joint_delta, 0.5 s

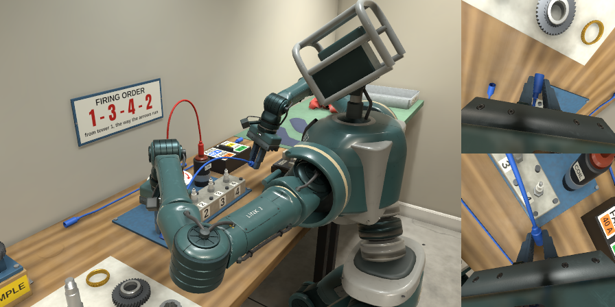R joints 111 41 -97 132 -89 74 20, 360 -83 946, 25 18 -95, 92 -34 18, 18. L joints 124 88 -110 128 -84 94 -37, 337 357 940, 12 -2 -99, 97 22 11, 18. Torso joints 307. Base. Camera -242 905 1466, 53 -75 -39, -82 -57 -1

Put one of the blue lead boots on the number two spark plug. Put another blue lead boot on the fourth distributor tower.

R477495527445391376600482 L532606516508604426489482 T499 B500500500
